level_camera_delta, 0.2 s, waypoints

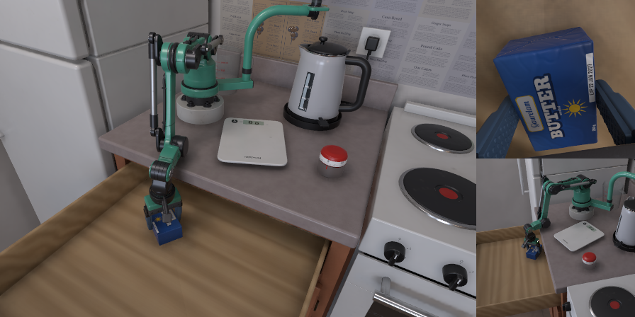R -157 575 530, -8 99 15, -87 0 -49, 62. Camera 610, 3 58 82, 100 -5 0

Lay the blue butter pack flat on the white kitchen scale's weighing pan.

R500500500500500500497
